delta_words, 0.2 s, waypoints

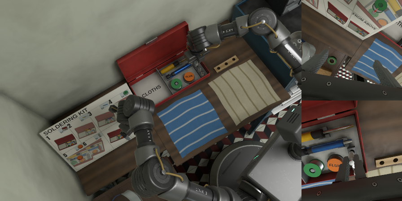R 50 1353 664, 1 100 0, 87 0 50, 13. L -212 1204 309, 0 100 0, 67 0 74, 110. Base. Camera 1428, -12 94 33, 99 13 0

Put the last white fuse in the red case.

R right 1 down 3 tipaway 0 close 5 L right 1 up 1 tipaway 0 B500500500
